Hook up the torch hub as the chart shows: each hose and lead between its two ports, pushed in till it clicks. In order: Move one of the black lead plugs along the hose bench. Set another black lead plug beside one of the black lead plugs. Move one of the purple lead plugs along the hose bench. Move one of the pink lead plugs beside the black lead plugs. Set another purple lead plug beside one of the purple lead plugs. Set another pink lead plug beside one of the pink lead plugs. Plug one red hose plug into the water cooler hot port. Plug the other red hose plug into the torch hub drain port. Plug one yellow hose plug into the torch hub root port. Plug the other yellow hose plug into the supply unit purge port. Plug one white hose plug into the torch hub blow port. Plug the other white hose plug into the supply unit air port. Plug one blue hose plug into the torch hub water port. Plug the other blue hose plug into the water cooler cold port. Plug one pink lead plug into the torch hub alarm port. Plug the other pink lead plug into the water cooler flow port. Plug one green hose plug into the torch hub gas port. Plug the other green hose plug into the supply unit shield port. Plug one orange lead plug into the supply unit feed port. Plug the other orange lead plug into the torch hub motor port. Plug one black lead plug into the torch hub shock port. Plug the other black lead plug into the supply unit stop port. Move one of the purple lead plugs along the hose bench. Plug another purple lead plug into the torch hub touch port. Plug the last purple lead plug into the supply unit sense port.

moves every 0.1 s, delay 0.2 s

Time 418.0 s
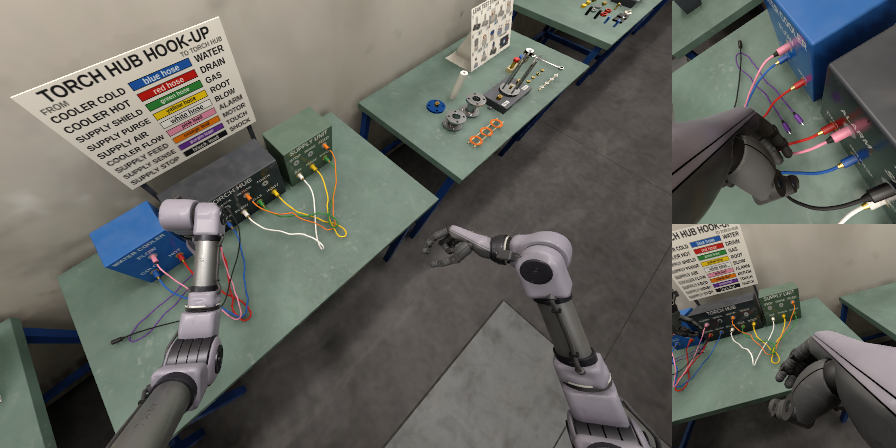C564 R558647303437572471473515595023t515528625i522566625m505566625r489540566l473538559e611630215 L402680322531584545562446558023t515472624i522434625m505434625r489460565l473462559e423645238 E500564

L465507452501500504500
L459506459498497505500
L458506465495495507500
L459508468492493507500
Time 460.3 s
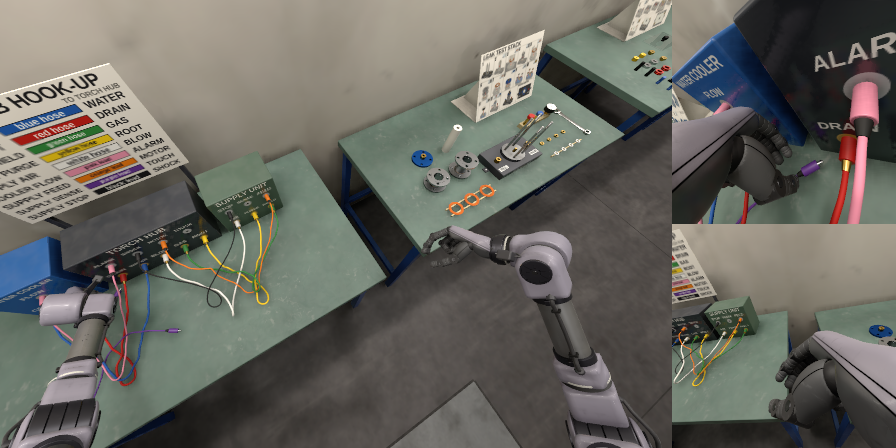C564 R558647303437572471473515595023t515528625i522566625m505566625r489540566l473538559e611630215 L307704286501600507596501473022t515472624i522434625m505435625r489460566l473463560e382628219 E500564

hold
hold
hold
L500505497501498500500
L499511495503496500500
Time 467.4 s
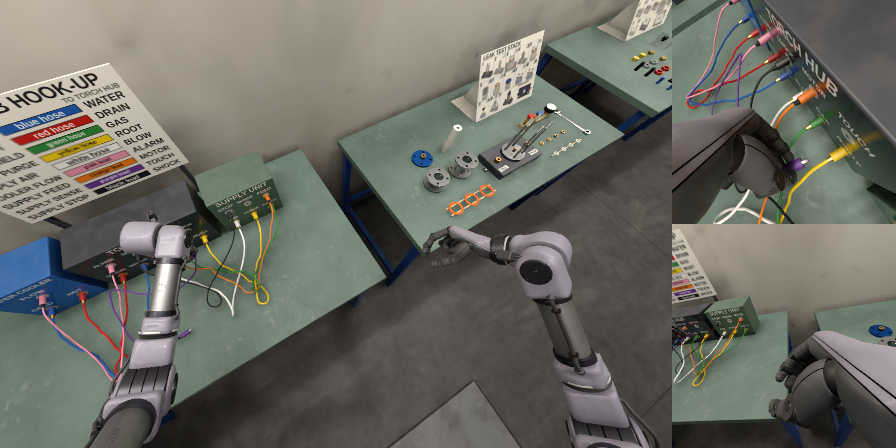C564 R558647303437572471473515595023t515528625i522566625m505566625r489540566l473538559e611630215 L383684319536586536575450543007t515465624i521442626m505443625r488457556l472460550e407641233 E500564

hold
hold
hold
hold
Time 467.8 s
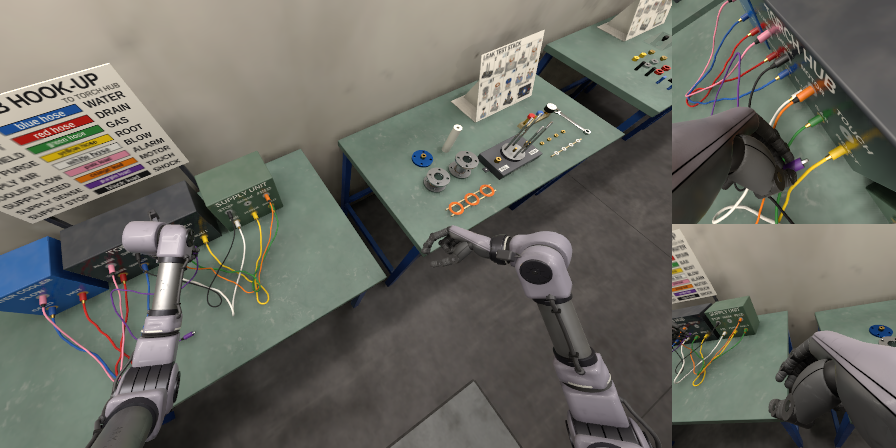C564 R558647303437572471473515595023t515528625i522566625m505566625r489540566l473538559e611630215 L383684318536586536575450543007t515465624i521442626m505443625r488457556l472460550e407641233 E500564

hold
hold
hold
hold
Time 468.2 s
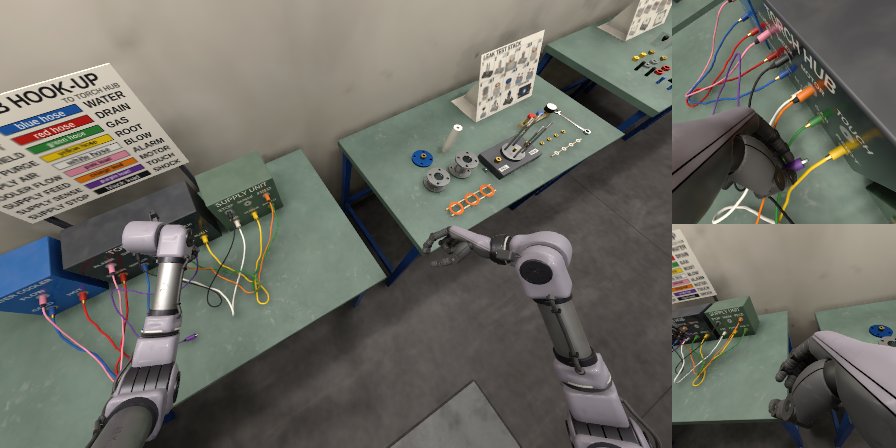C564 R558647303437572471473515595023t515528625i522566625m505566625r489540566l473538559e611630215 L383684318536586536575450543007t515465624i521442626m505443625r488457556l472460550e407641233 E500564

hold
hold
hold
hold
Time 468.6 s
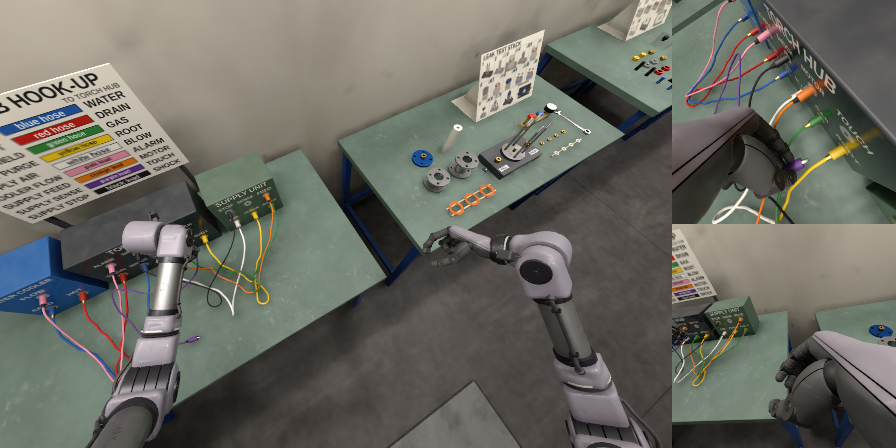C564 R558647303437572471473515595023t515528625i522566625m505566625r489540566l473538559e611630215 L383684318536586536575450543007t515465624i521442626m505443625r488457556l472460550e407641233 E500564

hold
hold
hold
hold
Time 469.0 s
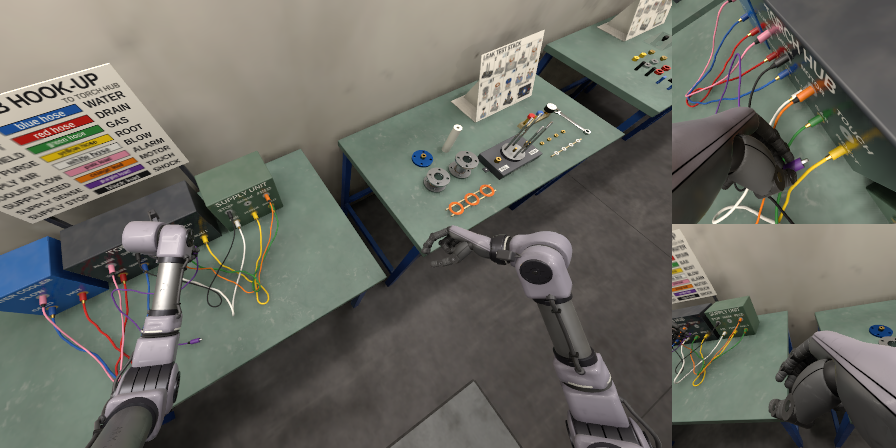C564 R558647303437572471473515595023t515528625i522566625m505566625r489540566l473538559e611630215 L383684318536586536575450543007t515465624i521442626m505443625r488457556l472460550e407641233 E500564

hold
hold
hold
hold
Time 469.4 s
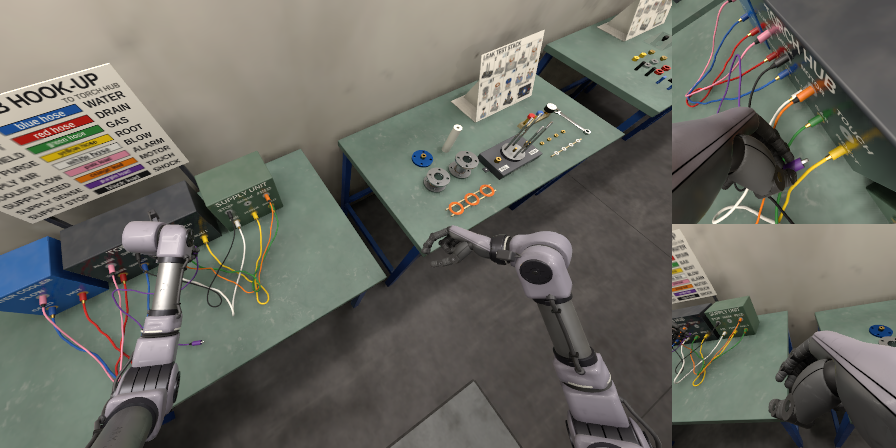C564 R558647303437572471473515595023t515528625i522566625m505566625r489540566l473538559e611630215 L383684318536586536575450543007t515465624i521442626m505443625r488457556l472460550e407641233 E500564

hold
hold
hold
hold
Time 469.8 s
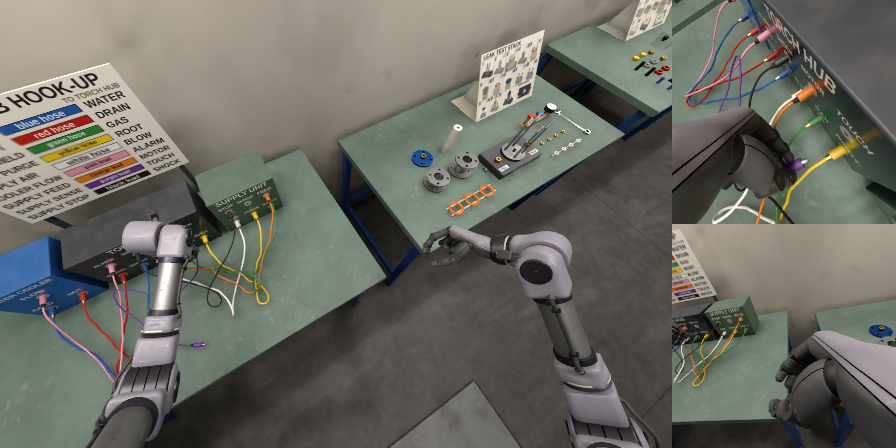C564 R558647303437572471473515595023t515528625i522566625m505566625r489540566l473538559e611630215 L383684318536586536575450543007t515465624i521442626m505443625r488457556l472460550e407641233 E500564

hold
hold
hold
hold
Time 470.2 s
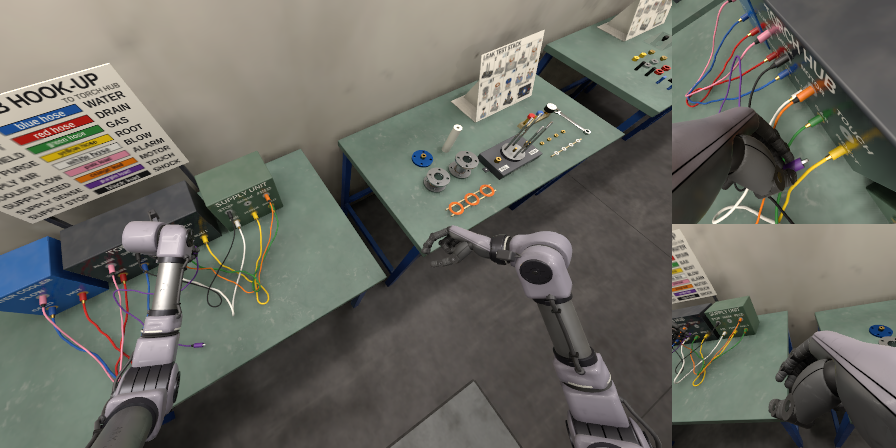C564 R558647303437572471473515595023t515528625i522566625m505566625r489540566l473538559e611630215 L383684318536586536575450543007t515465624i521442626m505443625r488457556l472460550e407641233 E500564

L497499506500499500500
L493498512500497500500
L490498517499497499500
L488498518499497499500
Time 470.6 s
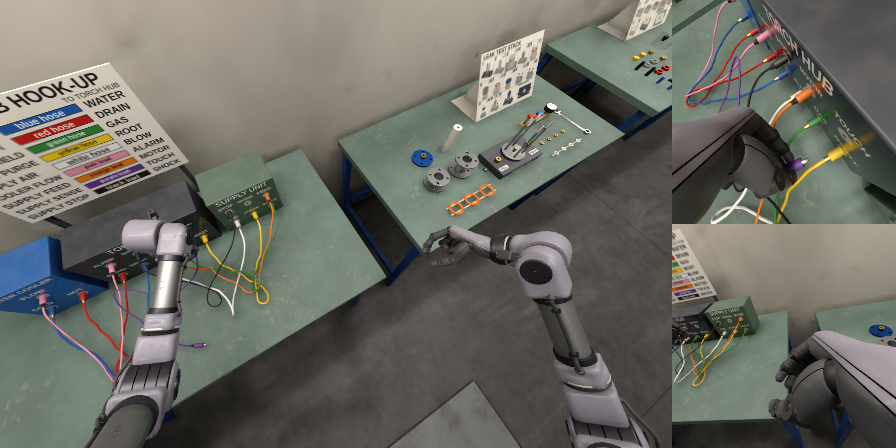C564 R558647303437572471473515595023t515528625i522566625m505566625r489540566l473538559e611630215 L381684322535586537574450545007t515465624i521442626m505443625r488457556l472460550e407640235 E500564

L489498518499498500500
L491499516
L493500513
L495500509
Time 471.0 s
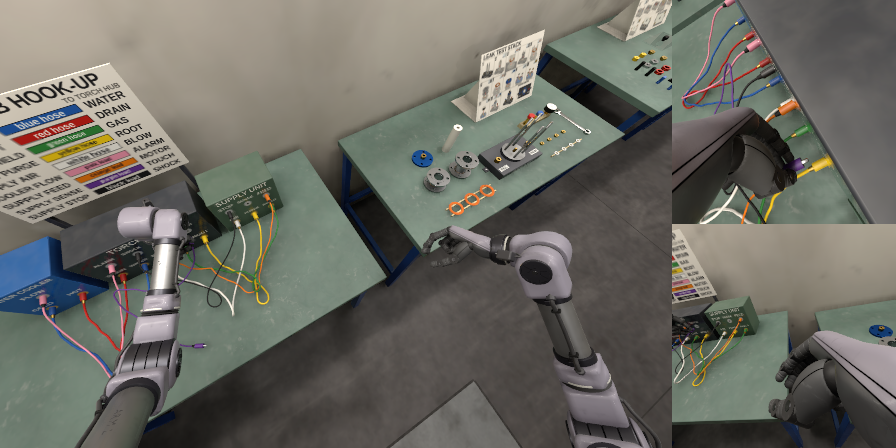C564 R558647303437572471473514595023t515528625i522566625m505566625r489540566l473538559e611630215 L377684329535586537572450548007t515465624i521442626m505443625r488457556l472460550e407636245 E500564

L496500507
L497499506
L498499504501499501500
hold
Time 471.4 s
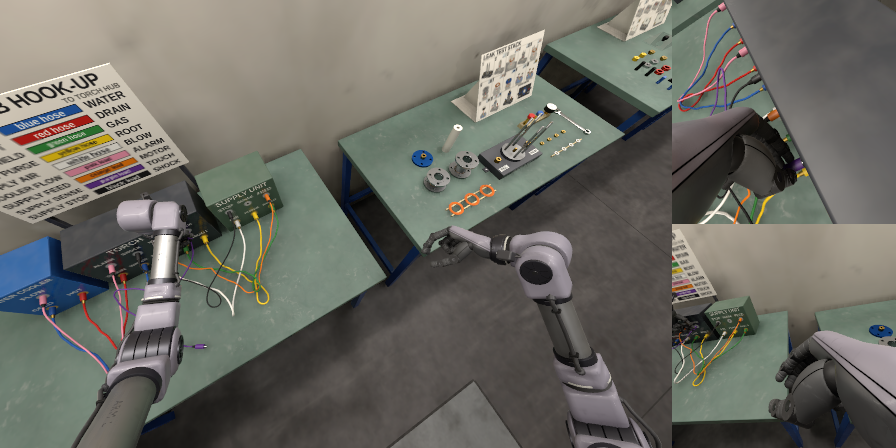C564 R558647303437572471473515595023t515528625i522566625m505566625r489540566l473538559e611630215 L375684332535586537572450548006t515464624i521442626m505443625r488457556l472460550e408634249 E500564

L500499502501500500500
hold
hold
hold
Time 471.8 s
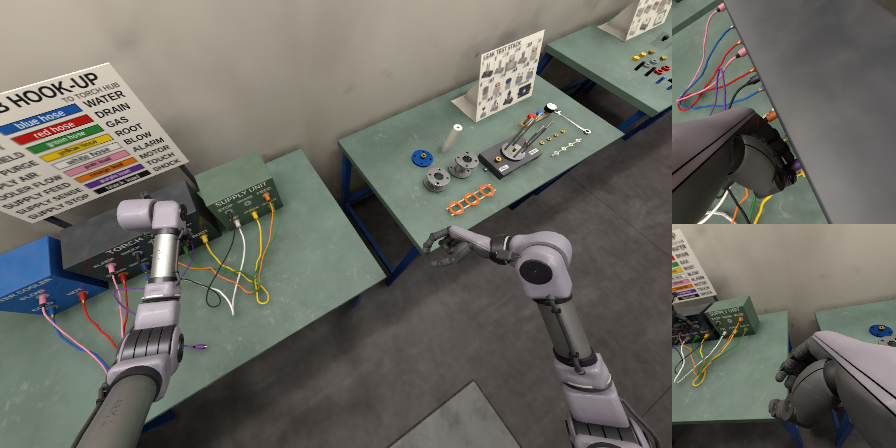C564 R558647303437572471473515595023t515528625i522566625m505566625r489540566l473538559e611630215 L375684332535586537572450548006t515464624i521442626m505443625r488457556l472460550e408634249 E500564

L498498504t502484494i499511495m500506497l500500501
L497498505t504473488i499517493m500511495r500501501
L497497507501500501500t505466483i498520490m500514492
L498496507t506466483m500515492
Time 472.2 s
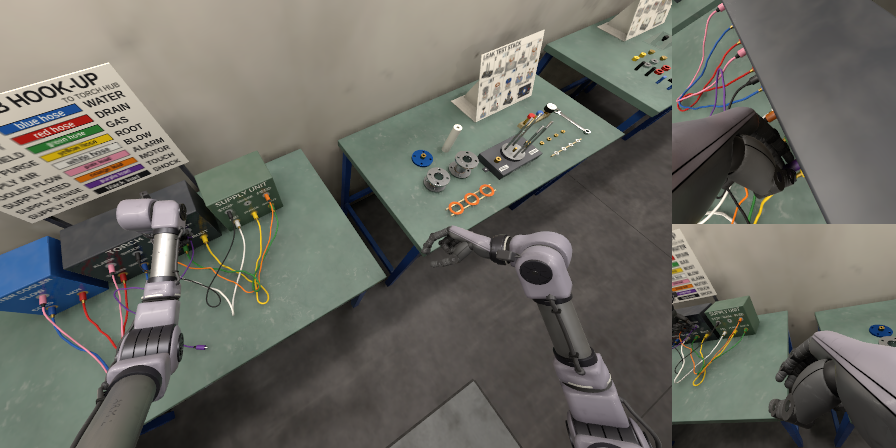C564 R558647303437572471473515595023t515528625i522566625m505566625r489540566l473538559e611630215 L375684332535586537572450548006t514464624i521443625m505443625r488457556l472460551e408633250 E500564

L498496507502500501500i498521490m500516492
L498495508r500499499
hold
L500496508
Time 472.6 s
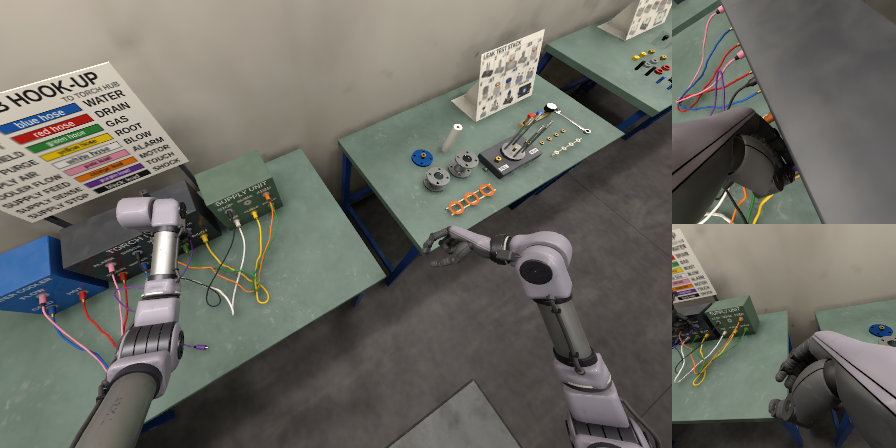C564 R558647303437572471473515595023t515528625i522566625m505566625r489540566l473538559e611630216 L374683333534586538573450548004t514462624i521443625m505443625r488457556l472460551e408633251 E500564

hold
hold
hold
hold
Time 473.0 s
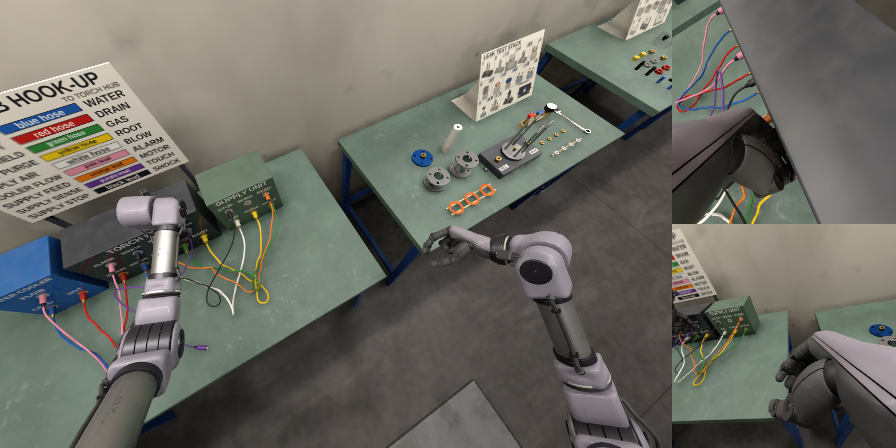C564 R558647303437572471473515595023t515528625i522566625m505566625r489540566l473538559e611630216 L374683333534586538573451548004t514462624i521443625m505443625r488457556l472460551e408633251 E500564

L500499503501500500500t503482493i499511496m500508496
L499502501500500499500t500501500i500501500m500501500
L499502500i500499500m500499500
hold
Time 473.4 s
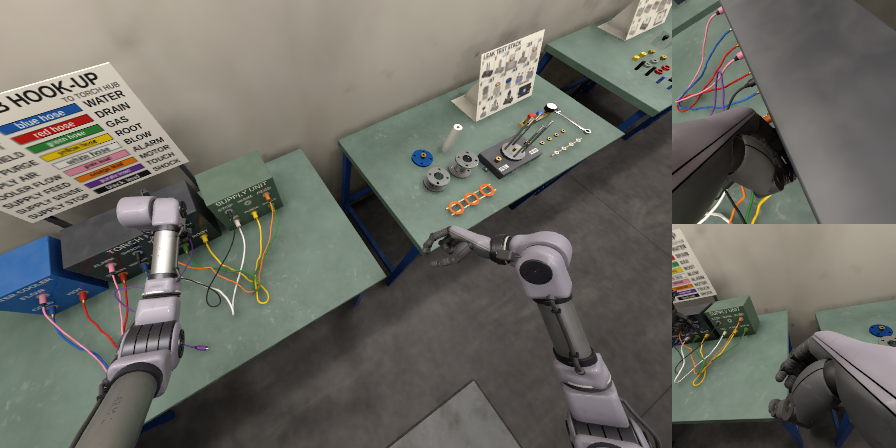C564 R558647303437572471473515595023t515528625i522566625m505566625r489540566l473538559e611630215 L374683333534586537572450548006t514464624i521442625m505443625r488457556l472460551e408633251 E500564

L500499500t500499500i500499500m500499500
L500496497500501500500t500500499i500499500m500499500
L498487488499503501500t500504500i500495500m500495500
L497479477498505502500t501507500i501493500m500493500r500502504l500501504
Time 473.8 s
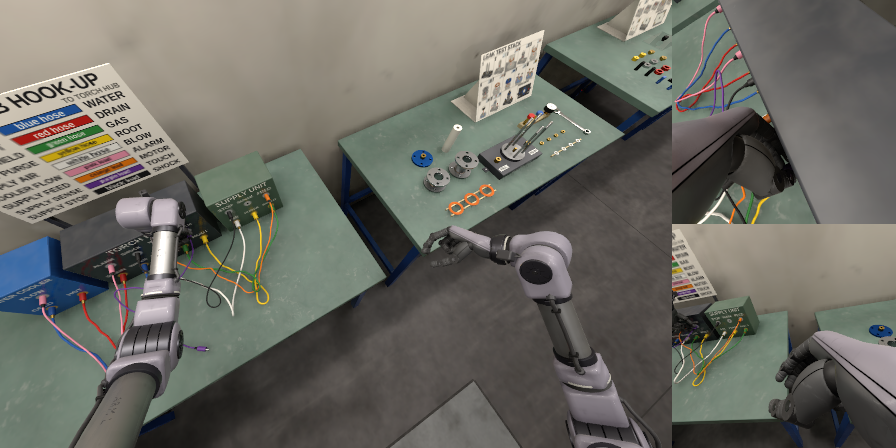C564 R558647303437572471473515595023t515528625i522566625m505566625r489540566l473538559e611630215 L374683333535586537572450548009t514465624i522441626m505441625r488457556l472460551e408633250 E500564

L498479469497510503500i501495500r500501505l501502505
L500484466497516505500m500497500r500501505l501502506
L503495467496519506500r500501506l500501504
L505505470496520507500l500500503
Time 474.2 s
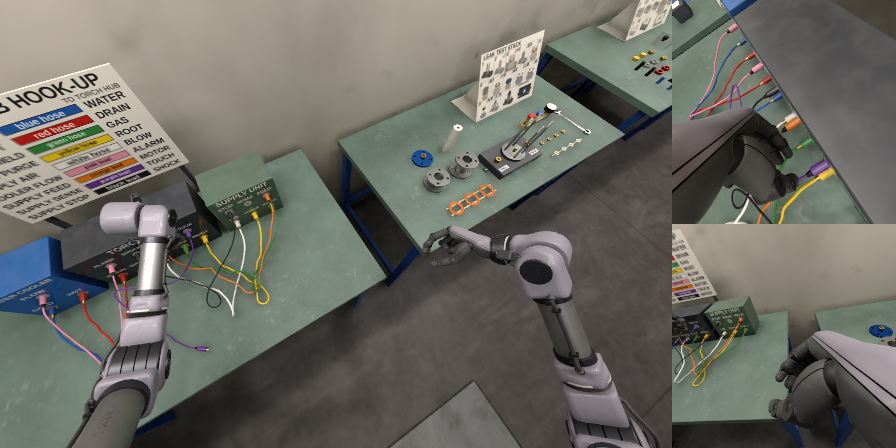C564 R558647303437572471473515595023t515528625i522566625m505566625r489540566l473538559e611630215 L373675321535589529581456538021t515471624i522435625m505434625r488458560l473462556e401636238 E500564

L506510472497522507500r500501504
L506510475498522507500r500501502l500500501
L505510476498522507500
L506511476499522508500
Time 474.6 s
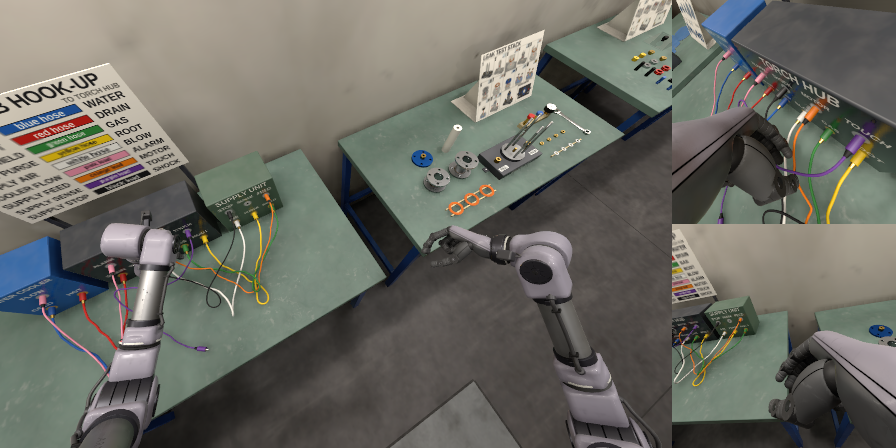C564 R558647303437572471473515595023t515528625i522566625m505566625r489540566l473538559e611630215 L375678308532594515593466513022t515471624i522435625m505434625r489460565l473462559e399639224 E500564

L506511476500522507500
L506511475500523507500
L505510476501522507500
L506511475502522506500
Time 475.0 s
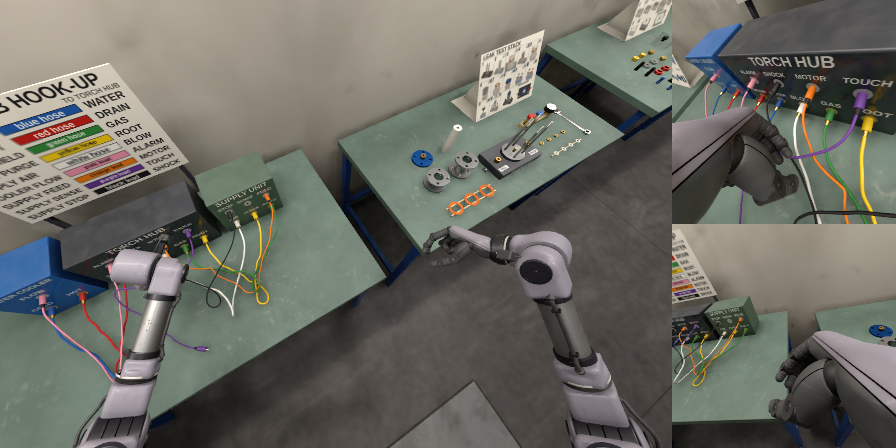C564 R558647303437572471473515595023t515528625i522566625m505566625r489540566l473538559e611630215 L377683297524597504596477481022t515471624i522435625m505434625r489460566l473462559e398640208 E500564

L506511474502523505500
L506511473502522505500
L506512473503522505500
L506513471503522504500
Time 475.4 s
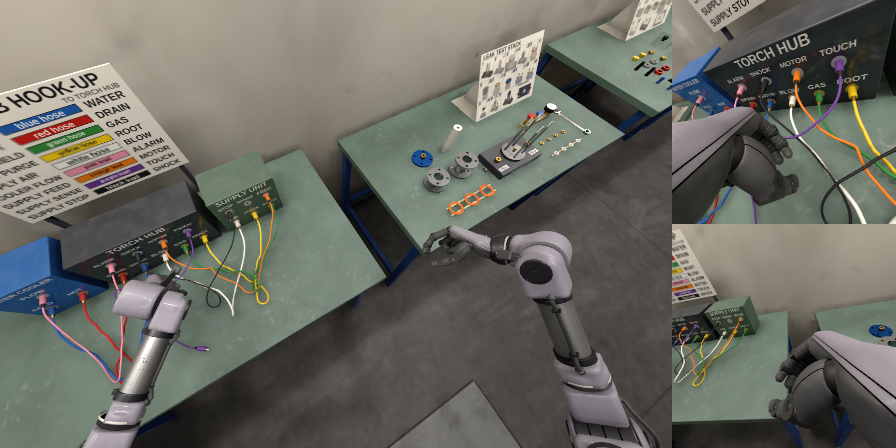C564 R558647303437572471473515595023t515528625i522566625m505566625r489540566l473538559e611630215 L380687287516599500586486451022t515471624i522435625m505434625r489460566l473462559e394636191 E500564

L505513470503522503500
L505513470503522502500
L506514469503521502500
L506515467503521502500
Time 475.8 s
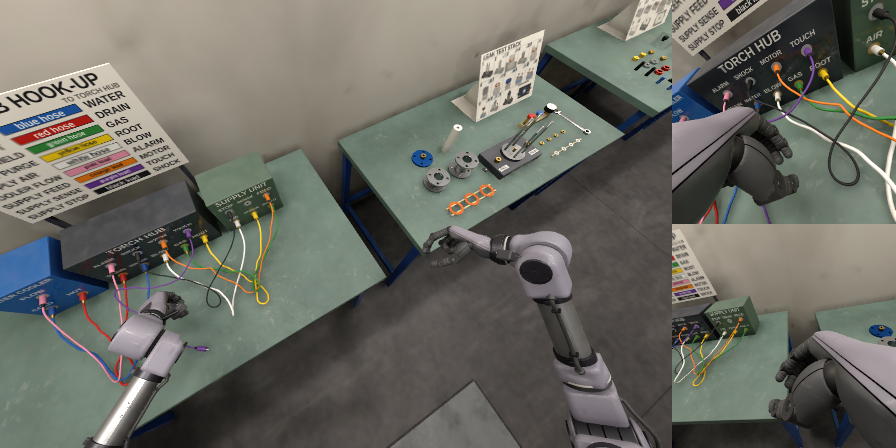C564 R558647303437572471473515595023t515528625i522566625m505566625r489540566l473538559e611630215 L382693272510600500563494422022t515471624i522435625m505434625r489460566l473462559e387624175 E500564

L506516465503521501500
L506516464502520501500
L507515467503518501500
L507515471503515501500
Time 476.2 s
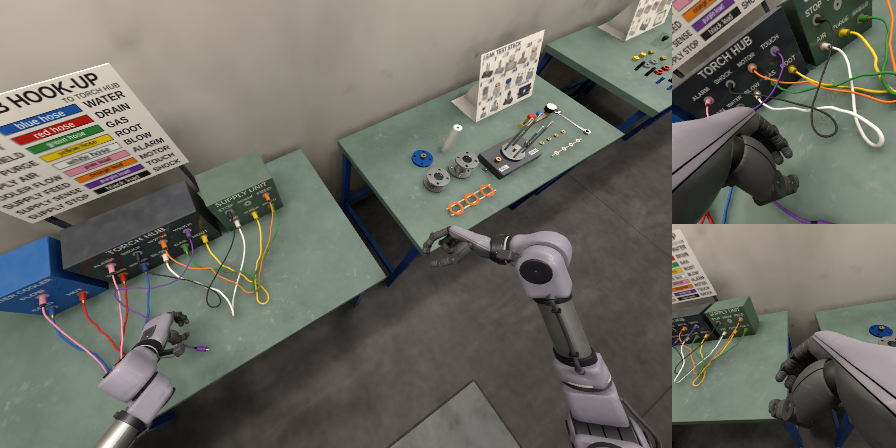C564 R558647303437572471473515595023t515528625i522566625m505566625r489540566l473538559e611630215 L385699260507600501540498408022t515471624i522435625m505434625r489460566l473462559e383612165 E500564

L506512478502511500500
L504508486501507500500
L502504494501503500500
hold
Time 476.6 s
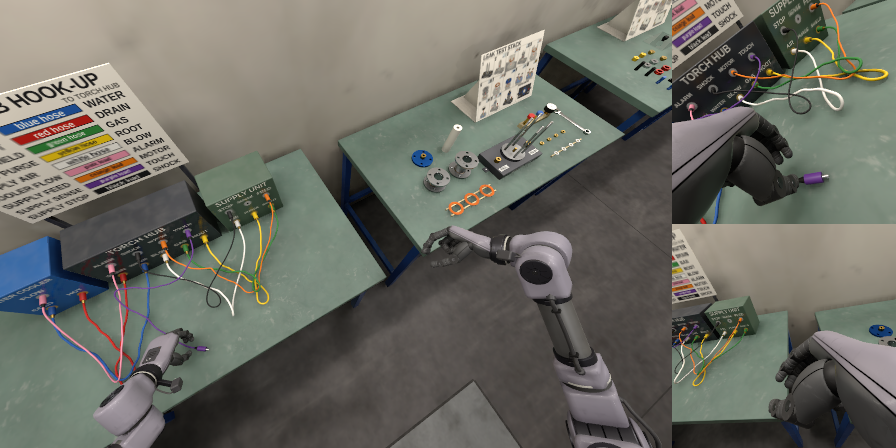C564 R558647303437572471473515595023t515528625i522566625m505566625r489540566l473538559e611630215 L387704250506600503523502403022t515471624i522435625m505434625r489460566l473462559e385609159 E500564

L500500500
hold
L500501500
L503506500500501500500
L505512501500502500500
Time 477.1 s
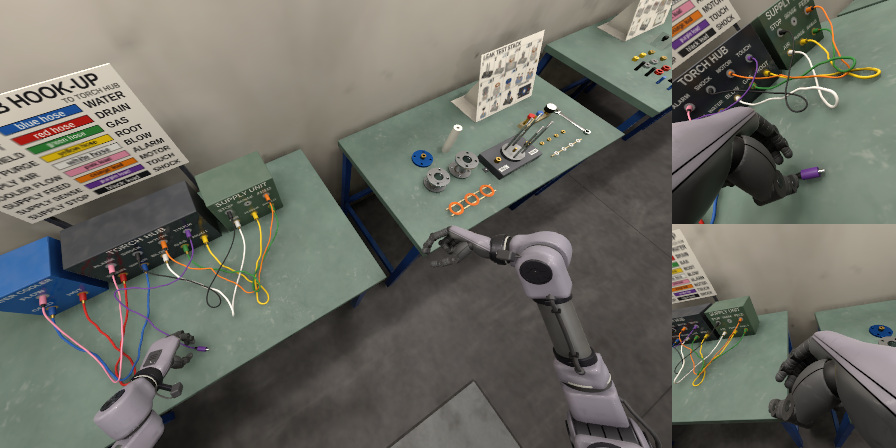C564 R558647303437572471473515595023t515528625i522566625m505566625r489540566l473538559e611630215 L387704250506600503523502403022t515471624i522435625m505434625r489460566l473462559e385609159 E500564

L507517501500502500500
L507518501500502500500
L504515501
L502510501
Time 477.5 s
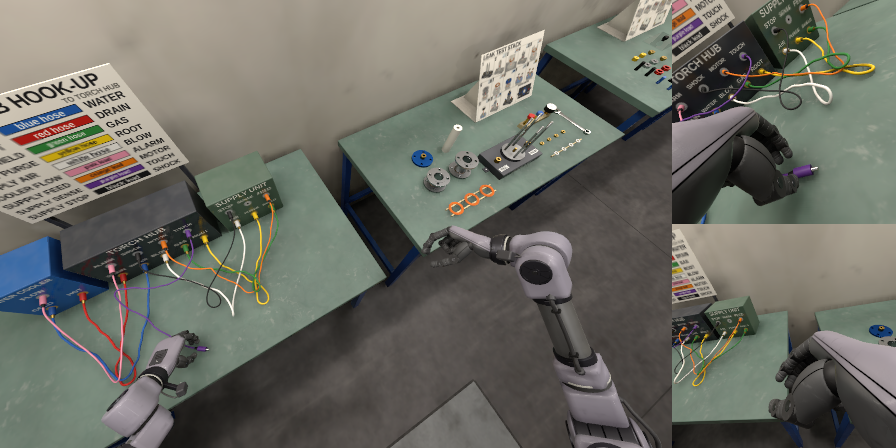C564 R558647303437572471473515595023t515528625i522566625m505566625r489540566l473538559e611630215 L390711250507600503520502402022t515471624i522435625m505434625r489460566l473462559e393617158 E500564

L500505500
hold
hold
Li500502500m500501501
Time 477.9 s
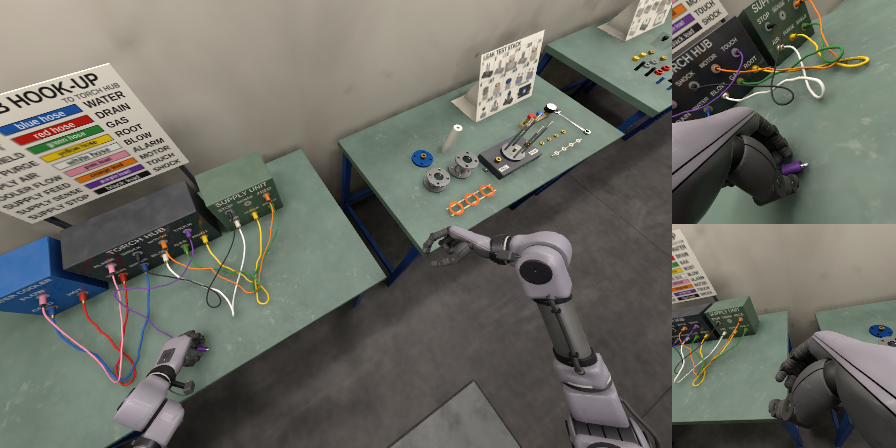C564 R558647303437572471473515595023t515528625i522566625m505566625r489540566l473538559e611630215 L390713250507600503520502402022t515472624i522435625m505435625r489460566l473462559e396620158 E500564

Lt500497501i500505500m500504501
hold
L500501499t500496500i499506500m500505500
Lt500494500i499506500m500506500
Lt500494500i499506500m500506500
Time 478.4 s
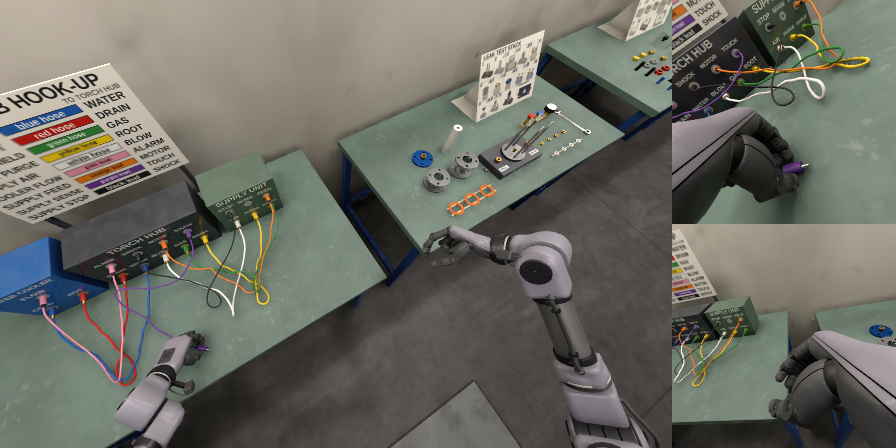C564 R558647303437572471473515595023t515528625i522566625m505566625r489540566l473538559e611630215 L390713250506600503519502402015t515470625i522440626m505439626r489460566l473462559e396620158 E500564

Lt500496500i499506500m500505500
Lt500491497i500504498m500503498
Lt502476491i499510495m500509495r500500498l500500498
Lt504464483i499516492m500515491r500500497
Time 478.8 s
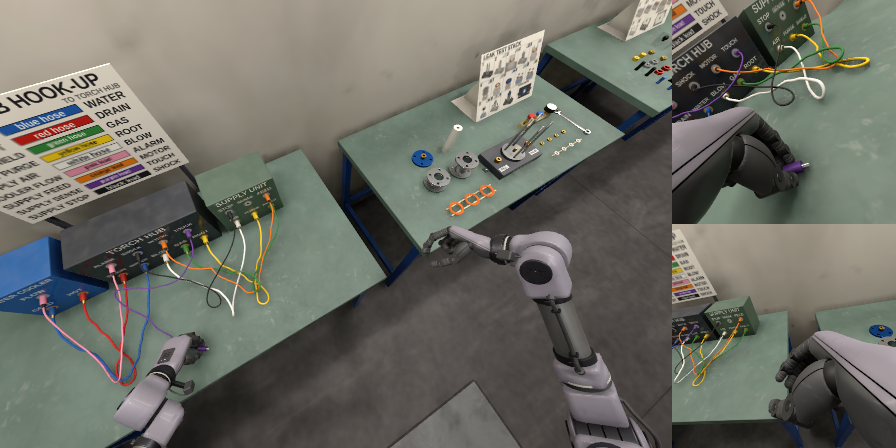C564 R558647303437572471473514595023t515528625i522566625m505566625r489540566l473538559e611630215 L390713250506600503519502402010t515469625i521445626m505443626r489460566l473462559e396620158 E500564

Lt505462481i498519491m500516491l500500497
Li498520491m500516491r500500497
Lm500517491r500500497l500500498
Lt505463481l500500498
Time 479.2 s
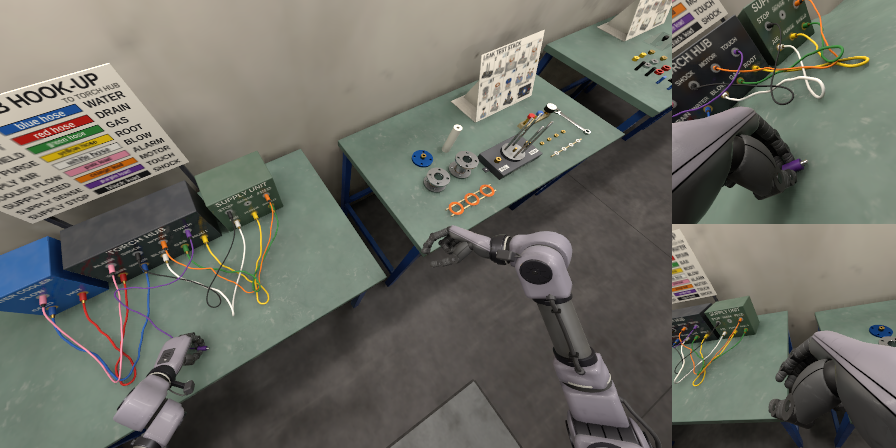C564 R558647303437572471473515595023t515528625i522566625m505566625r489540566l473538559e611630215 L390713250507600503520502402006t515465624i521444625m505444625r489460563l473462556e396620158 E500564

Lr500500497l500500498
hold
L500499500t505466484i498519492m500516492r500499497l500499498
L500490501t504471487i499517493m500514493l500499498
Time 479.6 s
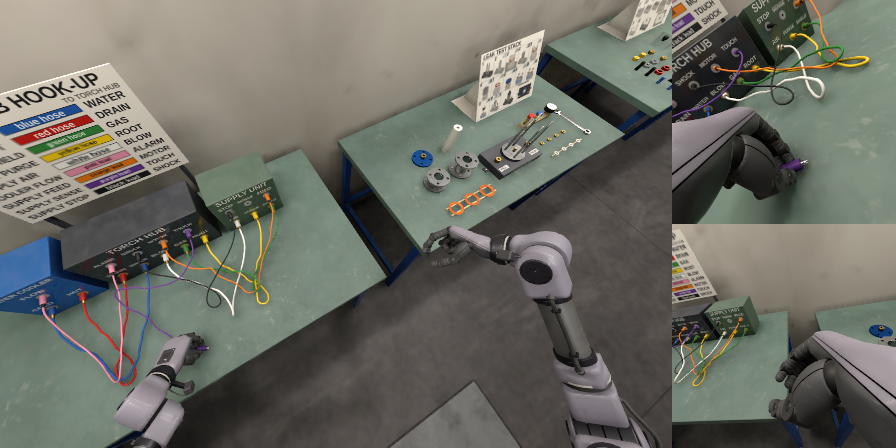C564 R558647303437572471473515595023t515528625i522566625m505566625r489540566l473538559e611630215 L390713250507600503520502402006t515465624i521444625m505443625r489460559l473462554e396620158 E500564

L502479504499499500500t503474490i499515495m500512495r500499498l500499498
L506468511496495499500t503477491i499514495m500511495r500499499l500499498
L511461520494491498500t502479492i499513495m500510495r500499499
L516461529492488498500t502480493i499512495m500509495r500498499l500499499
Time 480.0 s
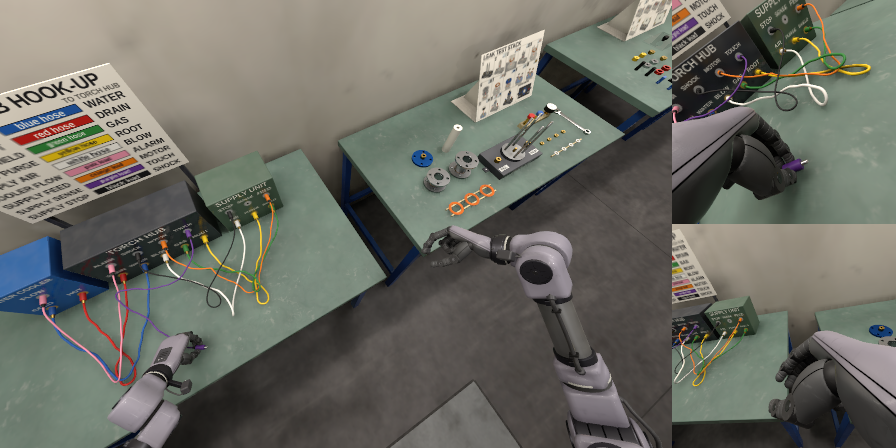C564 R558647303437572471473515595023t515528625i522566625m505566625r489540566l473538559e611630215 L392705252507600501523499403007t515466624i521444626m505443625r488459557l473461552e390615159 E500564

L518467534490486497500t502481494i499511496m500509496
L521473538489485496500t502481494m500508496
L521478539489485495500t502481494i499510497
L520482539490483495500t502482494i499510496m500508497
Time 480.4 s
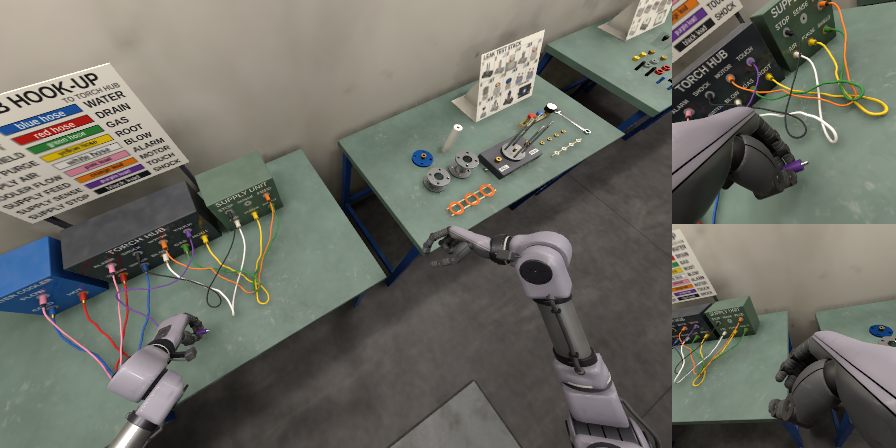C564 R558647303437572471473515595023t515528625i522566625m505566625r489540566l473538559e611630215 L399691265512599490541486410007t515466625i521444626m505443625r488457556l472460551e391624168 E500564

L518485538491482495500
L517488538492481494500
L515491537493480494500t502483494
L514492536494478494500
